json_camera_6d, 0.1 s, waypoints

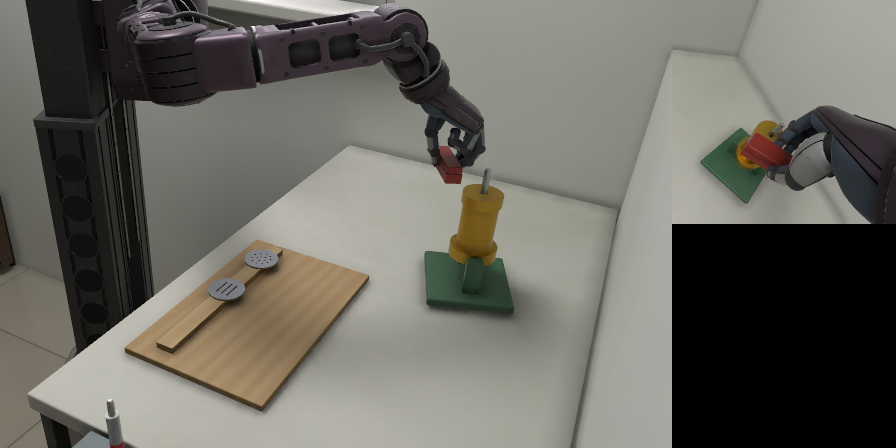R 158 -91 883, -6 82 57, 100 3 6, 17, tips 12 23 104, 20 52 106, 5 53 105, -9 35 47, -18 35 43. Base. Camera 569, 6 -87 -49
{"arm": {"position": [0.158, -0.091, 0.883], "rotation": [-0.032, -0.573, 0.819, 0.997, 0.035, 0.064], "gripper": 0.017, "thumb": [0.012, 0.023, 0.104], "index": [0.020, 0.052, 0.106], "middle": [0.005, 0.053, 0.105], "ring": [-0.009, 0.035, 0.047], "little": [-0.018, 0.035, 0.043]}, "base": [0.000, 0.000, 0.000]}

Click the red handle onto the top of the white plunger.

{"arm": {"position": [0.199, -0.105, 0.885], "rotation": [-0.010, -0.566, 0.824, 0.998, 0.041, 0.041], "gripper": 0.002, "thumb": [0.015, 0.045, 0.097], "index": [0.018, 0.039, 0.101], "middle": [0.004, 0.045, 0.101], "ring": [-0.009, 0.035, 0.048], "little": [-0.018, 0.034, 0.043]}, "base": [0.000, 0.000, 0.000]}
